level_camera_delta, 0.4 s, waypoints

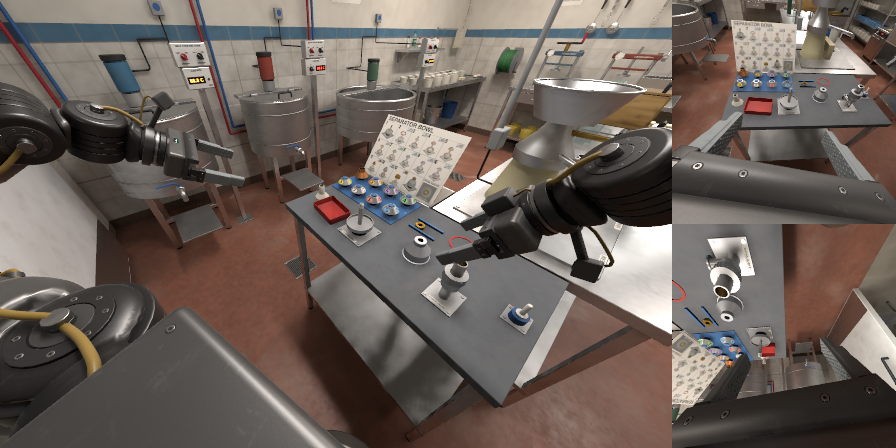R 217 280 286, -39 82 42, -68 5 -74, 97. L -233 227 466, 74 50 46, 46 13 -88, 110. Base. Camera 570, 0 65 76, 100 0 0

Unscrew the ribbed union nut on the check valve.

R542554534472514480496 L500500501500500500500 B500500500
